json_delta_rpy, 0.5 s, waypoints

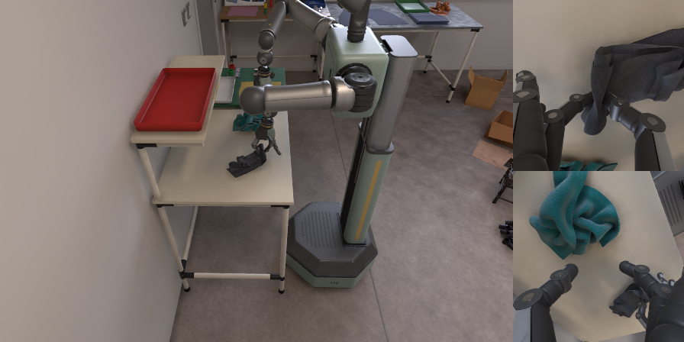R 413 -232 176, 9 0 -100, -86 50 -8, 52, tips 0 -36 145, 23 102 130, 0 34 147, -23 101 131. L 405 3 47, 15 0 -99, 94 30 15, 3, tips 0 12 143, 23 -84 143, 0 -8 146, -23 -78 145. Base. Camera 366 1243 1039, 4 -74 -67, -100 -3 -2

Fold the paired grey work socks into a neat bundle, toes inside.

{"right": {"position": {"x": 0.4, "y": 0.7, "z": -0.1}, "grip": 0.42, "thumb": {"thumb_x": 0.0, "thumb_y": -0.1, "thumb_z": 0.0}, "index": {"index_x": 0.0, "index_y": 0.3, "index_z": -0.3}, "middle": {"middle_x": 0.0, "middle_y": 0.7, "middle_z": -0.4}, "ring": {"ring_x": 0.0, "ring_y": 3.3, "ring_z": -3.2}}, "left": {"position": {"x": -4.0, "y": -1.9, "z": 0.4}, "rotation": {"roll": -0.1, "pitch": 0.2, "yaw": 0.0}, "grip": 0.00, "thumb": {"thumb_x": 0.0, "thumb_y": -21.5, "thumb_z": -11.2}, "index": {"index_x": 0.0, "index_y": -5.0, "index_z": -3.5}, "middle": {"middle_x": 0.0, "middle_y": 33.8, "middle_z": -22.0}, "ring": {"ring_x": 0.0, "ring_y": -0.4, "ring_z": -0.4}}, "base": {"forward": 0.2, "left": 0.2, "turn_left": 0.0}}
